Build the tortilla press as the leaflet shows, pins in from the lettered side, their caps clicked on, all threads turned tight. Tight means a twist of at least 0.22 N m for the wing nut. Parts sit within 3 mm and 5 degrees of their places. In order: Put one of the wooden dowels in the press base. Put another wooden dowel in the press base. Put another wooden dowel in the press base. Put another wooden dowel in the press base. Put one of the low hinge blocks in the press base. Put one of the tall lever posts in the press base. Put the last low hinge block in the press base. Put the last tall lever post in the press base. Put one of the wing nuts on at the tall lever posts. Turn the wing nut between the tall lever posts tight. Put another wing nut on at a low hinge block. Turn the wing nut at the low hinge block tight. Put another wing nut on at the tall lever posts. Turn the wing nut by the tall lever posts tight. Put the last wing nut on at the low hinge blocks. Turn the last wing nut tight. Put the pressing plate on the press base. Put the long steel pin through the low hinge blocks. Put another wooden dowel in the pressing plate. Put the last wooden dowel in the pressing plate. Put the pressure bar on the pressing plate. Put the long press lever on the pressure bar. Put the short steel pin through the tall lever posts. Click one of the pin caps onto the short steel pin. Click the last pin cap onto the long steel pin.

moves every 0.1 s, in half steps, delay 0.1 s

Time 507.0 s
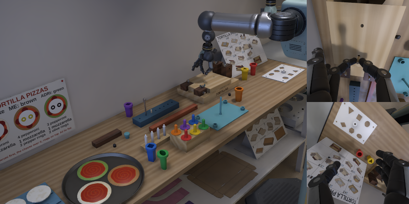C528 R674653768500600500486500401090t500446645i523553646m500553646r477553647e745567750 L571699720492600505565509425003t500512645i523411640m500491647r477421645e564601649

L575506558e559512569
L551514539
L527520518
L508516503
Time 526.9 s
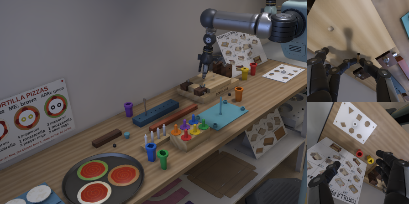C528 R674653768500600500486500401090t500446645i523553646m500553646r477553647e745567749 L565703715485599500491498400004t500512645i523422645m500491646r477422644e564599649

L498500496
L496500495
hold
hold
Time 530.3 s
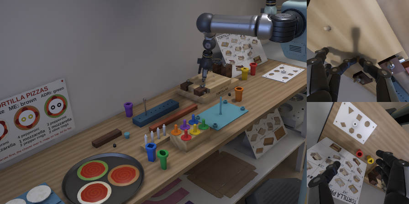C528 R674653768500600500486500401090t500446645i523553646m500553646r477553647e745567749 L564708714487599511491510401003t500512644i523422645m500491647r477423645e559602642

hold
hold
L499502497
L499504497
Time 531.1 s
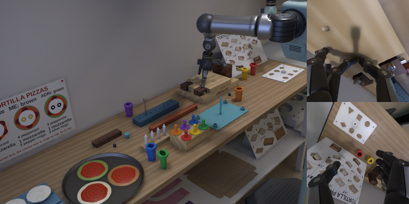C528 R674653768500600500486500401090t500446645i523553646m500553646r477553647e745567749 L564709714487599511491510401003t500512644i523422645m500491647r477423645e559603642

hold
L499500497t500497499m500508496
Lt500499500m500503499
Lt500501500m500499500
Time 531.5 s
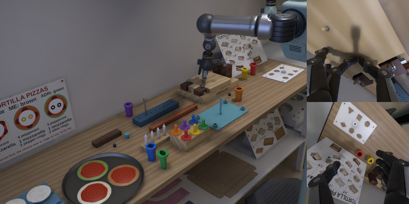C528 R674653768500600500486500401090t500446645i523553646m500553646r477553647e745567749 L564709714487599511491509401004t500512644i523422645m500491647r477423645e559603642

hold
Lt500501500
Lt500502500m500500499
Lt500505500i500498499m500497499r500498499
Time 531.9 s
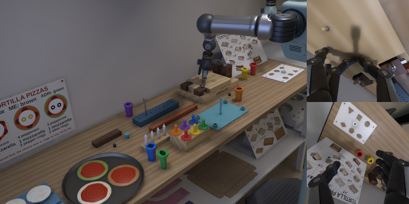C528 R674653768500600500486500401090t500446645i523553646m500553646r477553647e745567749 L564709714487599511491509401006t500512644i523422645m500488648r477423645e559603642

Lt500508500i500491495m500494499r500491495
Lt500509501i500486493r500484491
Lt500509502i500482489m500497500r500483490
L501500496t500508502i500486491r500485490
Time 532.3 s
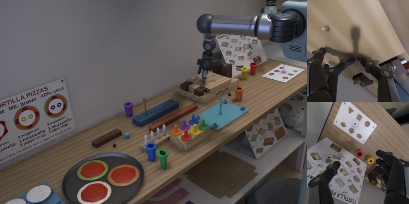C528 R674653768500600500486500401090t500446645i523553646m500553646r477553647e745567749 L564709714487599511491509401016t500517644i523412640m500484647r477412639e559603642

Lt500507502i500489492m500501500r500490492
Lr500494495
Lt500506502i500497497r500496497
Li500499499
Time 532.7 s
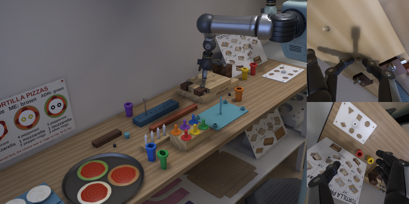C528 R674653768500600500486500401090t500446645i523553646m500553646r477553647e745567749 L564709714487599511491509401018t500520644i523398630m500484647r477399631e559603642

L499498494i500499499
L499482494i500496497
L499464497t500504502
L500452500t500498500i500498498
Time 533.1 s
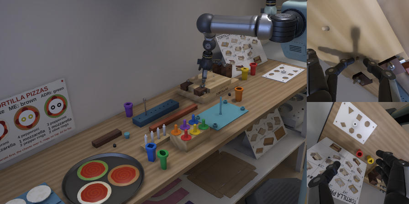C528 R674653768500600500486500401090t500446645i523553646m500553646r477553647e745567749 L564707714487599510491509401022t500524646i523398630m500484647r477397629e558601641

L502454497t500494499
L501472496e502478501
L499490497t500495499e504488505
Le502502504
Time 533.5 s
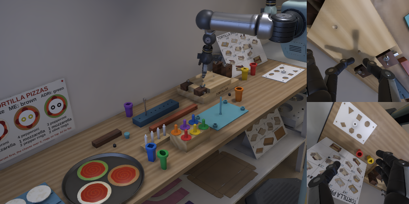C528 R674653767500600500486500401090t500446645i523553646m500553646r477553647e745567749 L564700714487599511491509401018t500519645i523397629m500484647r477398629e558597641

hold
hold
Lm500499500
Lt500508503i500504504m500492503r500504503
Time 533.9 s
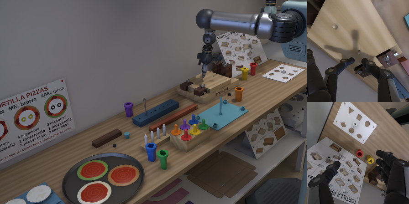C528 R674653768500600500486500401090t500446645i523553646m500553646r477553647e745567749 L564700714487599511491509401017t500518645i523397629m500484647r477398630e558597641

Lt500527506i500513510m500476505r500512509
Lt500544504i500523515m500457503r500518513
Lt500549498i500523514m500459500r500523513
Lt500536494i500517508m500468495r500518509
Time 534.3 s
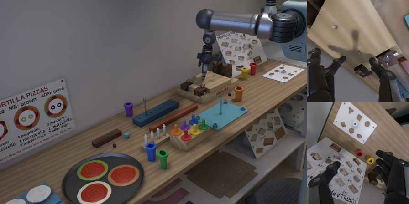C528 R674653768500600500486500401090t500446645i523553646m500553646r477553647e745567749 L564700714487599511491509401091t500554651i523417643m500446652r477415642e558597641

Lt500521494i500509504m500480495
Lt500510496
hold
L499494497
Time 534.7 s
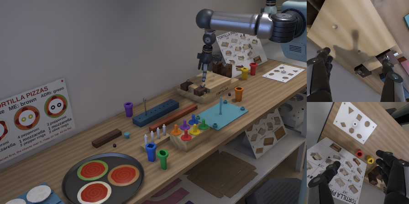C528 R674653768500600500486500401090t500446645i523553646m500553646r477553647e745567749 L564700714487599511491509401126t500574645i523426647m500427647r477425646e558597641

L499478497
L501464496
L501472496
hold
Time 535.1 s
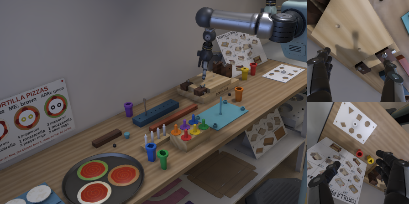C528 R674653768500600500486500401090t500446645i523553646m500553646r477553647e745567749 L564695714487599511491510401126t500576645i523426647m500427647r477425646e558595640

hold
hold
hold
hold
B502506500
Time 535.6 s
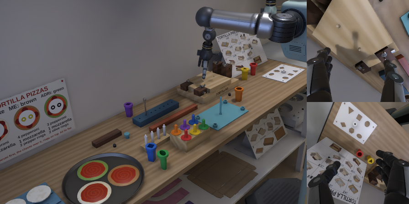C528 R674653768500600500486500401090t500446645i523553646m500553646r477553647e745567749 L564695714487599511491509401126t500576645i523426647m500427647r477425646e558595640

B506517500
B511530499
B514541499
B517550500
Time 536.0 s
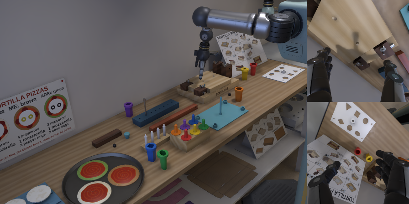C528 R661653762500600500486500401090t500446645i523553646m500553646r477553647e733567745 L550695708487599510491509401126t500576645i523426647m500427647r477425646e546595635

B519556500
B521559500
B521560499
B520557499
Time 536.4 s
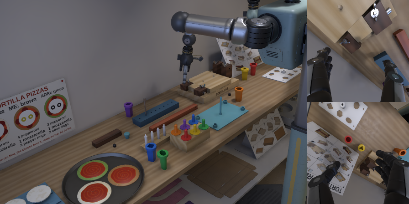C528 R638653752500600500486500401090t500446645i523553646m500553646r477553647e709567734 L528695699487599511491510401126t500576645i523426647m500427647r477425646e522595625

L503498499 B518552500
B516546500
B513537500
B509526500
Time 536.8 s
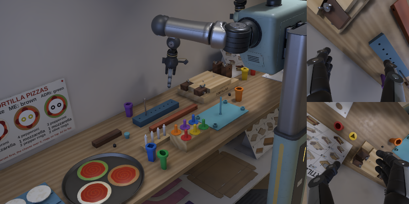C528 R618653744500600500485500401090t500446645i523553646m500553646r477553647e689567726 L507695691487599511490510401126t500576645i523426647m500427647r477425646e502595617

B505514500
hold
hold
hold
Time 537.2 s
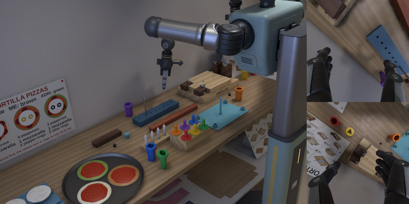C528 R615653743500600500485500401090t500446645i523553646m500553646r477553647e686567725 L505695690487599511490510401126t500576645i523426647m500427647r477425646e498594616

hold
hold
hold
hold
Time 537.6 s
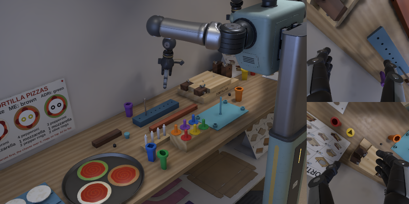C528 R615653743500600500485500401090t500446645i523553646m500553646r477553647e686567725 L504695690487599511490509401126t500576645i523426647m500427647r477425646e498595616

hold
hold
hold
L499472497t500496500i500504500m500503500r500504500
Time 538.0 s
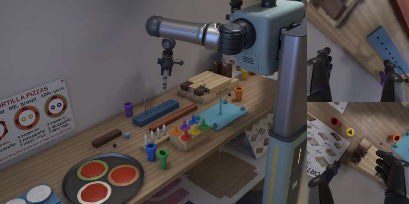C528 R615653743500600500485500401090t500446645i523553646m500553646r477553647e686567725 L505695690487599511490509401126t500576645i523426647m500427647r477425646e498595616

L497444493500498500500t500492500i500507500m500506500r500508500
L490420486499492497500t500490500i500510500m500509500r500510500e497454483
L480414472498486496500t500489500i500510500m500510500r500510500e498436477
L460432451498482496500t500491500i500510500m500510500r500510500e489448459
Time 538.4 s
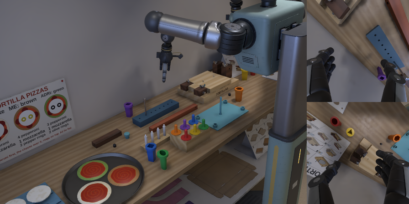C528 R615653743500600500485500401090t500446645i523553646m500553646r477553647e686567725 L503680688487599510496509401112t500566645i523437647m500436647r477437647e498585612

L443464430498480496500t500492500i500510500m500510500r500511500e480464443
L433494421498480496500t500494500i500511500m500510500r500511500e478478437
L431510420499480497500t500494500i500511500m500510500r500511500e477496438
L431522420498480496500t500493500i500511500m500510500r500511500e475514437
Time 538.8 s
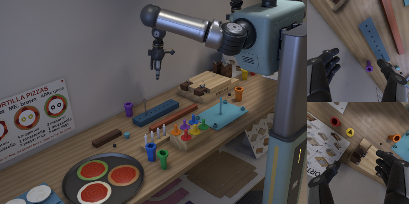C528 R615653743500600500485500401090t500446645i523553646m500553646r477553647e686567725 L489676672489599507511508401091t500557645i523449647m500449647r477450647e492579598

L433524421498480496500t500492500i500511500m500511500r500512500e478518439
L435528422498480496500t500492500i500511500m500511500r500511500e482520442
L436530420499482497500t500491500i500505500m500509500r500505500e482532442
L437532421499482497500t500491500i500505500m500504500r500504500e485530447
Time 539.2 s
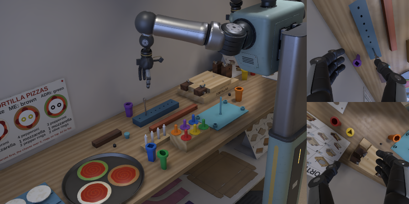C528 R615653743500600500485500401090t500446645i523553646m500553646r477553647e686567725 L475682656491599504526506404071t500549646i523461647m500461647r477462647e488584583

L436536423499480497500t500490499m500503499
L437534426499480497500t500495500i500500499m500501500r500501500
L438536424499480497500t500499500i500503500m500503500r500503500
L438536424499482497500t500499500i500501500m500501500r500501500
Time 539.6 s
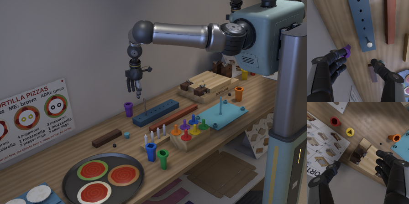C528 R615653743500600500485500401090t500446645i523553646m500553646r477553647e686567725 L460691639493600502540505409061t500542645i523463646m500464647r477463647e486590572

L438538424499482497500t500496500
L437538426499480497500i500501500m500501500r500501500e498520477
L438538427499480497500t500499500i500499500m500499500r500499500e499518487
L438538427499480497500t500500499i500499500r500499500
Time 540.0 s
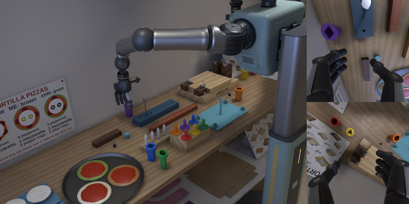C528 R615653743500600500485500401090t500446645i523553646m500553646r477553647e686567725 L446699623496600501553503415057t500540645i523464647m500465647r477464647e486595565

L439540425501482498500t500498500e501538488
L439542425501482498500
L441544426499482497500t500498500
L444546433501486498500
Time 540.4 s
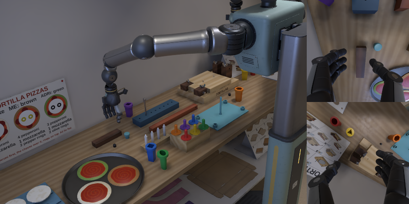C528 R615653743500600500485500401090t500446645i523553646m500553646r477553647e686567725 L431710606499600501566502424057t500538645i523464647m500464647r477464647e485602564

L451546440500492500500
L469540460500496500500
L486530481
L497516493
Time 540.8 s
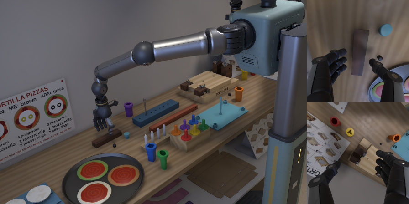C528 R615653743500600500485500401090t500446645i523553646m500553646r477553647e686567725 L425718598499600501568501426056t500538645i523464647m500464647r477464647e486610568

L501506498
L503502499
hold
hold
